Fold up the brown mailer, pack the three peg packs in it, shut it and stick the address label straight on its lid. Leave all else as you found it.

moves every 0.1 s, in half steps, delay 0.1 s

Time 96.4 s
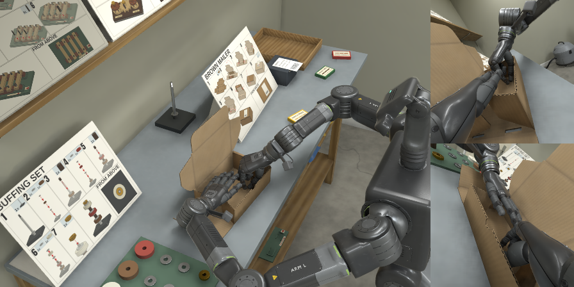C539 R511788546485599499401485492000t515540623i516557626m506544575r490540566l479539560e599746604 L494790527532589533469543415029t554396574i527356596m504347602r483356597l460377586e506761426

Rt500496502 L479434441t501500500e499466454
Rt500495502 L476444433
L473448432
Rt501494501 L473448432
L475450435t501500500
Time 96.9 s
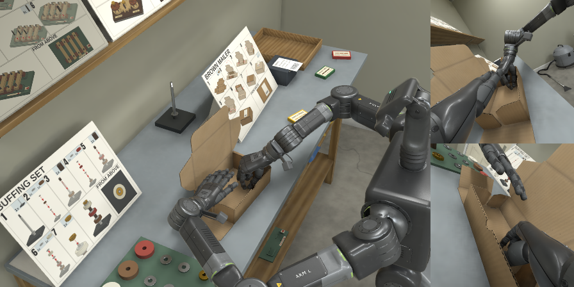C539 R511788546485599499401485491000t514540624i516557626m506544575r490540566l479539560e599746604 L489774512531588535469544416029t556396574i527356596m504347602r483356597l460377586e506754414

Rt501494501 L484466458
Lt499500500
L497498501t497499501
Rt502494502
Lt495498500
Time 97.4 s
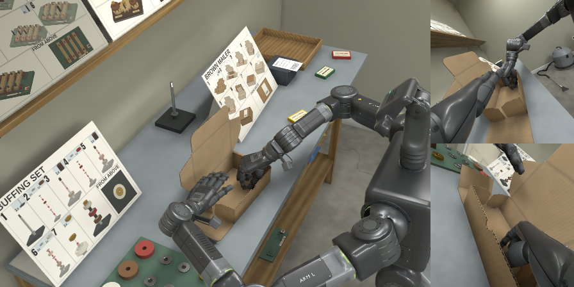C539 R511788546485599499401485491000t514539624i516557626m506544575r490540566l479539560e599746604 L486767503531588535469544416030t557396574i527356596m504347602r483356597l460377586e507751409

Rt502493502 Lt497499500
Lt501500500
L498500504
hold
L499500502
Lt501500500
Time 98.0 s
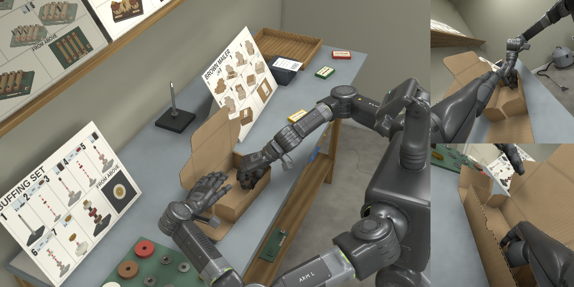C539 R511788546485599499401485491000t515538624i516557626m506544575r490540566l479539560e599746604 L485767503532588535469544416029t556396574i527356596m504347602r483356597l460377586e507751410

Rt502493503
Rt502492503 Lt498500501i499501502m500500501l499498497
Lt514514509i496509509m499514512r500506507l499499499
Lt521542527i492522519m499568523r502544523l501517513
Lt506572542i491530522m501601493r505589507l510558517
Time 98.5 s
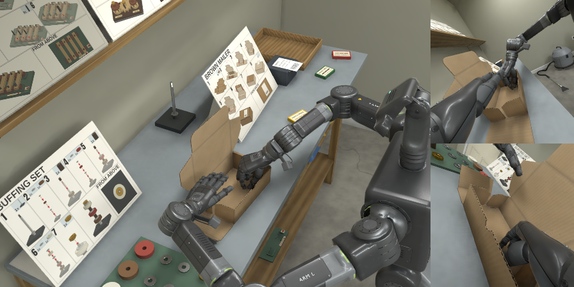C539 R511788546485599499401485491000t515539625i516557626m506544575r490540566l479539560e599746604 L485767503532588535469544416029t563403580i524362603m504357611r483360602l460377586e507751410

Lt464589541i493522515m503585456r507591468l518579488
Lt447574524i496518509m502540452r505553449l515560462
Lt457545506r502515463l513524463
Lt476522497l505503483
Rt502491501 Lt488509497m500500498r500501495l502500494
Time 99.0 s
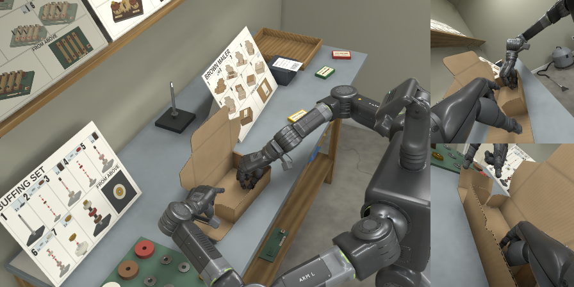C539 R511788546485599499401485491000t515538625i516557626m506544575r490540566l479539560e599746604 L485767503532588535469544416066t524506625i515394624m506457576r490459569l478461565e507751410

L495496497t493495500i500504501l501499496
L484492487501500503500t497487501i500509501
L477488479504502505500t499486501i500512501
L474486475504502505500i500510500
L474486475503502506500i500510499e498486495
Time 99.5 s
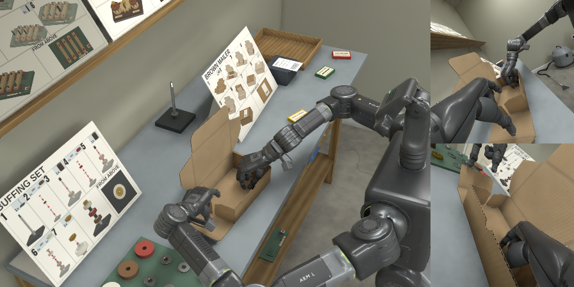C539 R511788546485599499401485492000t515538624i516557626m506544575r490540566l479539560e599746604 L482765500530588536468545417052t515499625i515407626m506456574r490460566l479461560e507750409

L474486475503502506500i500511500
Rt502491503 L474488475504502505500t500499498i500512500
L473492474503502504500t500492499i500512500
L472496476502502505500t500489500i500511500
L474502477503502506500t500488500i500505500
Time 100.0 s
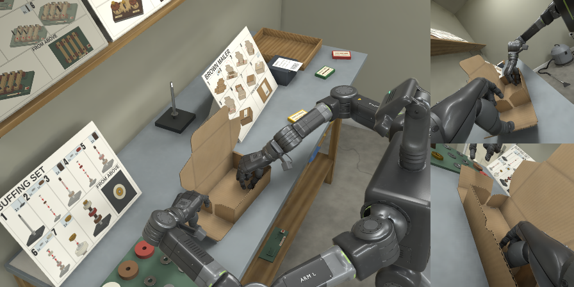C539 R511788546485599499401485492000t515538624i516557626m506544575r490540566l479539560e599746604 L475763493526588539464546419035t515491624i515425625m506457574r490460566l479461560e507748408

L476512481503502506500t500489500i500504500
L481524485503502504500t500494500i500501500
L485532490503502504500t500498500i500507499m500500499r500500499l500500499
L488534494503500506500i499501500m501500500r501500500
L495538502t501499500i500501500r501500500
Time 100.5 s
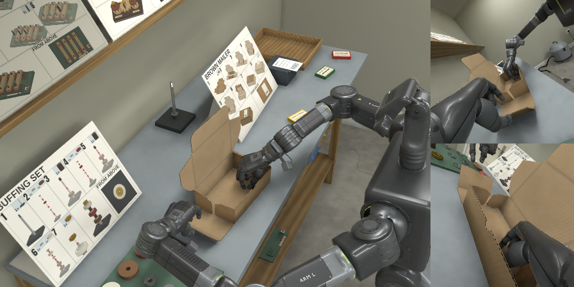C539 R511788546485599499401485492000t515538624i516557626m506544575r490540566l479539560e599746604 L469768488523588541461547421020t515480624i515432625m506457574r490460566l479461560e507750409

L508546515501500503500t501491499i501507499m500500499r500500499l500500499
L517546524t500498500i500499500m499500501r499500500l500500501
L515538524t500499500l500500501e504510500
Rt502492503 L510526514t499498500i499502500r500500501
L505510507t500496500i500504500
